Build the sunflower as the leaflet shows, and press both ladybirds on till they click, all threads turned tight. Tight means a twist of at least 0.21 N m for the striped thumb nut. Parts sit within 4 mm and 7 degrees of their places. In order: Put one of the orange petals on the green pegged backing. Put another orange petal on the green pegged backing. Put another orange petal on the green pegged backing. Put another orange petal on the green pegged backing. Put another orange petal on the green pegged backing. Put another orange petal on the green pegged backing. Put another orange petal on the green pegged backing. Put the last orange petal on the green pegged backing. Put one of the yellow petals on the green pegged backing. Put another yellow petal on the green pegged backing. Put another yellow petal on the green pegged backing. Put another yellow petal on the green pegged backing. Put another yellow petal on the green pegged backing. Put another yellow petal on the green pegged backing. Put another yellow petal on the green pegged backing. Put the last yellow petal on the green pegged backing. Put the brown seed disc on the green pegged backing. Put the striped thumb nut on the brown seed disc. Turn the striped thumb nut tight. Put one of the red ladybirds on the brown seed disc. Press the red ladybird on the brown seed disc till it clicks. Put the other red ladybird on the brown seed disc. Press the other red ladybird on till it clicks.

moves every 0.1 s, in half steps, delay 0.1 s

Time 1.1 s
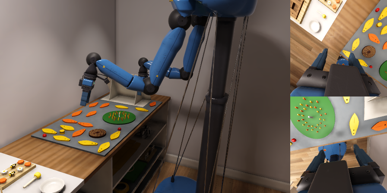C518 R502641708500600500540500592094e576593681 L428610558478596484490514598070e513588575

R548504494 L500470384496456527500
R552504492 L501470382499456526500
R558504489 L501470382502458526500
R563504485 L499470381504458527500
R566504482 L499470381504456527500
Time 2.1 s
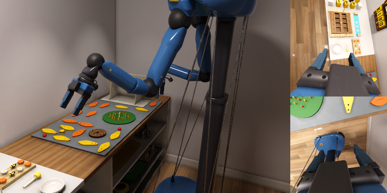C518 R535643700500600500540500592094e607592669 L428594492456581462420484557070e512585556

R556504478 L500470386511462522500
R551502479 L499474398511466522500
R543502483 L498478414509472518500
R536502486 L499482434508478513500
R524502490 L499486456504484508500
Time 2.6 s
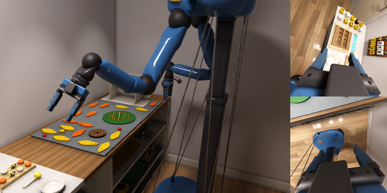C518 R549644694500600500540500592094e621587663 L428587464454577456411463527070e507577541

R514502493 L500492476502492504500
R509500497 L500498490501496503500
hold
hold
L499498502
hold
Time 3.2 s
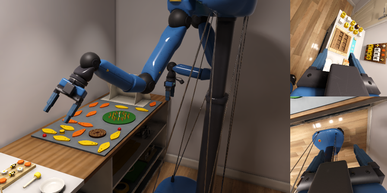C518 R552644693500600500540500592094e626585661 L428586459455576454411459521070e506574537

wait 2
L500498500
hold
R500500500
hold
B500500499
B502497493
B506493482
B510489470
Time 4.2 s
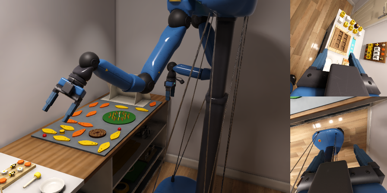C518 R553644693500600500541500591094e626585661 L426586460454576455411459521070e505574538

B514485459
B517480449
B520476440
B521474433
B522472428
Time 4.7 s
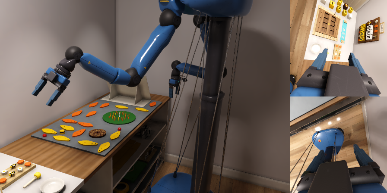C518 R564644712500600500557500582094e629585666 L395586507446576464417459538070e489574565

B523471425
B523471424
B523471425
L502498501 B523472428
B521474433
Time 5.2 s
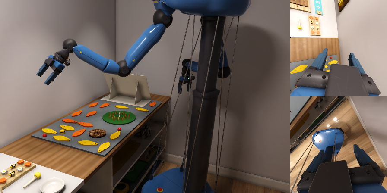C518 R587644734500600500578500562094e636585671 L367586586438576481431460560070e474574614

B519477438
B517480446
B514483456
B511488467
B507492478
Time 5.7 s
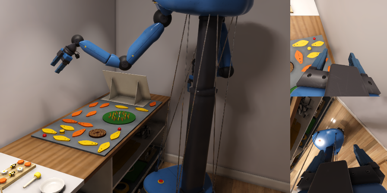C518 R608644746500600500589500545094e643585674 L362585647436576494445460573070e472574654

B503497490
hold
hold
hold
hold
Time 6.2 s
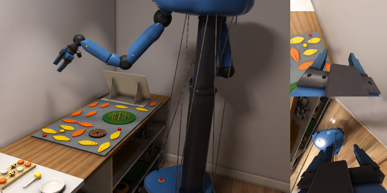C518 R610644747500600500591500542094e644585674 L362586654436576496447459574070e472574662

hold
hold
R502504501 L502502501
R499510497e500510500 L499510497e500510500
R499516497e500520500 L499520497e500520500
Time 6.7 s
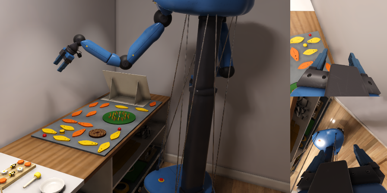C518 R611645747500600500591500542094e644585675 L362585655435576496447459575070e473574662

R498524499e500530500 L498528499e500528500
R499534502e500536500 L500534500e500536500
R501542503e500540500 L502540501e500540500
R502548501e500540500 L502546501e503542499
R500548500e500540500 L500548500e502542501
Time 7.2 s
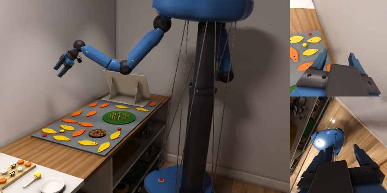C518 R610654747500600500591500542094e644593675 L362595654436576496447459575070e473582661

R501546498e500540500 L500546500e502542501
R501542498e500540500 L500542500e500540500
R500538500e500540500 L500540500e500540500
R500536500e500540500 L500536500e500540500
R500538500e500540500 L500538500e500540500
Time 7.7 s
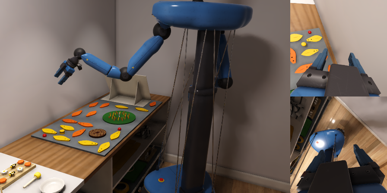C518 R610667747500600500591500542094e644604675 L362608654435576496447459575070e473594662

R500538500e500540500 L500536500e500540500
R500540500e500540500 L500540500e500540500
R500540500e500540500 L500540500e500540500
R500542500e500540500 L502542501e502542501
R500540500e500540500 L502540501e500540500
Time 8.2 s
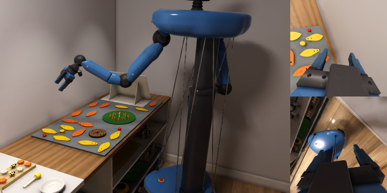C518 R610678747500600500591500542094e644615675 L362619654435576496447459575070e473605662

R500538500e500540500 L500538500e500540500
R500536500e500540500 L501536498e498538499
R500540500e500540500 L501538498e500540500
R500538500e500540500 L500538500e500540500
R500540500e500540500 L500540500e500540500
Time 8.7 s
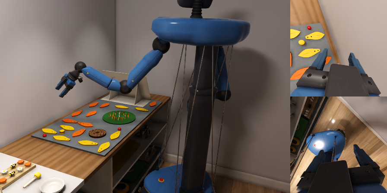C518 R610688747500600500591500542094e644626675 L362629654436576496447459575070e473616662

R500538500e500540500 L500538500e500540500
R500538500e500540500 L500538500e500540500
R500538500e500540500 L500538500e500540500
R501542498e500540500 L500542500e500540500
R500540500e500540500 L500540500e500540500
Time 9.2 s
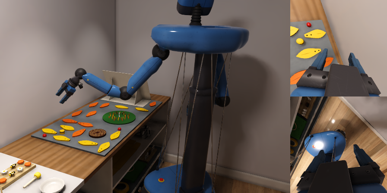C518 R610700747500600500591500542094e644638675 L362641654435576496447459575070e473627662

R500540500e500540500 L500540500e500540500
R500538500e500540500 L500538500e500540500
R500538500e500540500 L502538501e500540500
R500538500e500540500 L500538500e500540500
R502536501e500540500 L500534500e498540499
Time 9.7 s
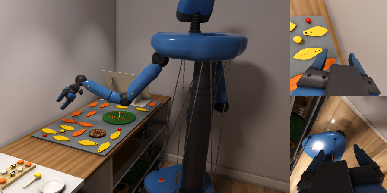C518 R610711747500600500591500542094e644649675 L362652654435576496447459575070e473638662

R500528500e498540499 L500526500e496538499
R500518500e500528500 L500518500e497526501
R500510500e500512500 L500510500e500512500
hold
hold
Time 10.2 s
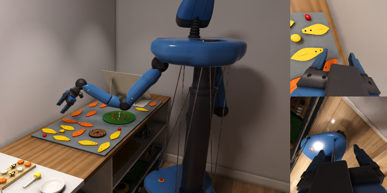C518 R610716747500600500591500542094e644657675 L362657654435576496447459575070e472646662

hold
L503504507499496497500
R500500500 L506508519496492495500
L510514536494488491500
L515522549492482487500
L520526562489476485500
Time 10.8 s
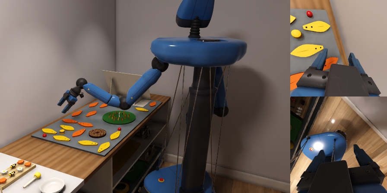C518 R610716747500600500591500542094e644657675 L363659659439579491442463572070e472646665

L523530573484472484500
L525532577482470483500
L525534577481470485500
L525532577482470488500
L525532577482470488500
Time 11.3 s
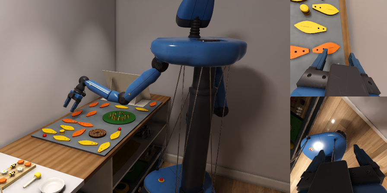C518 R610716747500600500591500542094e644657675 L369667678457583465420483558070e469642680

L522530571482472490500
L519526561483476493500
L516518547486482495500
L511514537491488496500
L507510522495492497500
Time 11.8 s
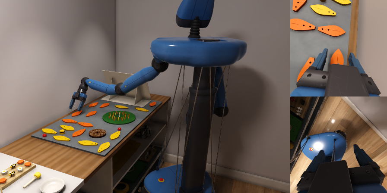C518 R610716747500600500591500542094e644657675 L375675696474578443408498538070e463629696

L505504511
L502502504500500500500
L500500500
L498500499500500500500
hold
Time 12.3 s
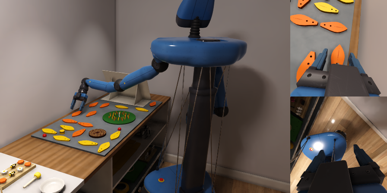C518 R610716747500600500591500542094e644657675 L376676699477577440406500535070e461624699

hold
hold
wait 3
L501500498
hold
hold
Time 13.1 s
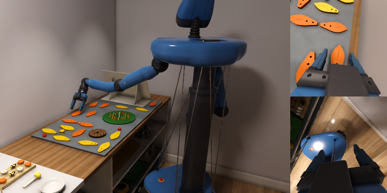C518 R610716747500600500591500542094e644657675 L376676699477577440406500535070e461624699

hold
L500500500503500499500
L499500502509500497500
L499500502516500494500
L499500502520500492500
L498500503520500492500
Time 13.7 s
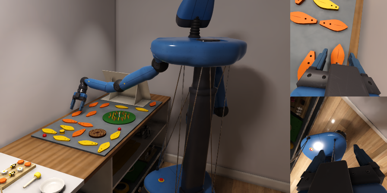C518 R610716747500600500591500542094e644657675 L376676699479581445406500535070e460625698

L498500503516500494500
L499500502509500497500
L502500501504500498500
hold
L500500500
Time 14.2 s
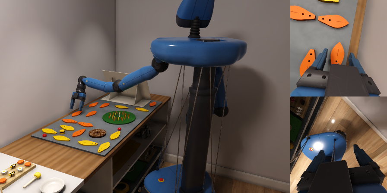C518 R610716747500600500591500542094e644657675 L376677700483588455406500535070e459625695

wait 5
L500502500
L500506500
L500510500
L500512500503500499500
L500510500
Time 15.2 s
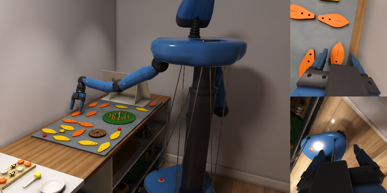C518 R610716747500600500591500542094e644657675 L375678700483588455406500535070e459624695

L500510500
L500510500
L500510500
L498510499
L498510499
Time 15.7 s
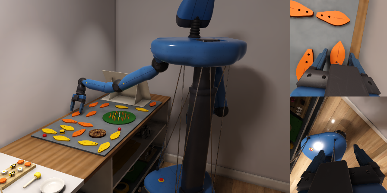C518 R610716747500600500591500542094e644657675 L375681700484589456406500535070e459624695

L500510500
L500510500
L500508500
L500508500
L500508500
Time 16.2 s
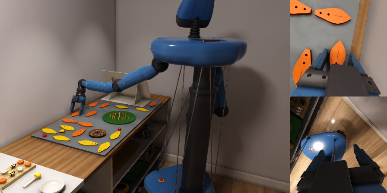C518 R610716747500600500591500542094e644657675 L375684700484589456406500535070e458623695

L500508500
L500510500
L500512500
L500500500
hold
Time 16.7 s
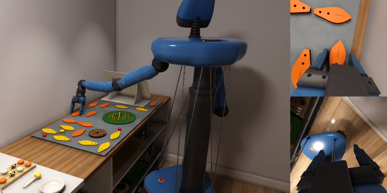C518 R611716747500600500591500542094e644657675 L375685700484588456406500535070e457622695

hold
L501500498
hold
hold
hold
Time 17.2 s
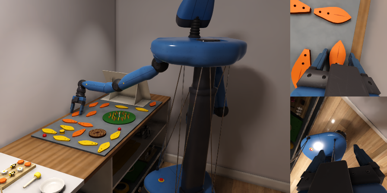C518 R610716747500600500591500542094e644657675 L375685700484589456406500535070e458623695

L501498498499500502471
hold
hold
hold
hold
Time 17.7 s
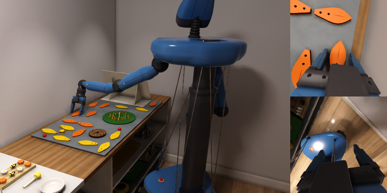C518 R610716747500600500591500542094e644657675 L375685700483588456406500535070e459624695

hold
hold
hold
L500496500
L500486500
L504474501501502498500
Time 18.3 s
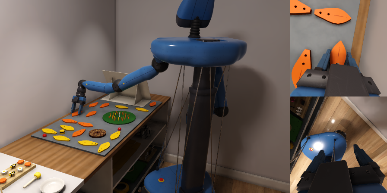C518 R610716747500600500591500542094e644657675 L375685700483588456406499535051e459624695

L520474499501512496500
L539478493501522496500
L551482482504524498500
L558484472507524497500
L564486466508524498500
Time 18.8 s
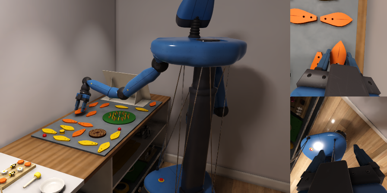C518 R610716747500600500591500542094e644657675 L384678697478590462413500549051e468637691

L577488465508530503500
L590490467507534505500
L605494467502538504500
L616500468498544503500
L617506471493544503500
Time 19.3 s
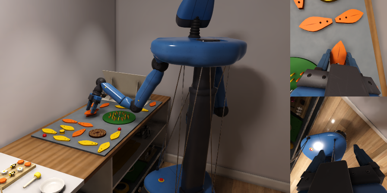C518 R610716747500600500591500542094e644657675 L408675688465591476433494574051e492657679

L607508474492540502500
L587508479492532502500
L563508485493522500500
L543508490496514499500
L523504494497508501500
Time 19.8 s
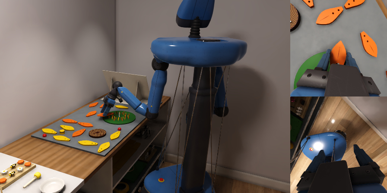C518 R610716747500600500591500542094e644657675 L432677683457589482459499591051e520665669

L509502497497504501500
hold
hold
hold
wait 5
L501500503
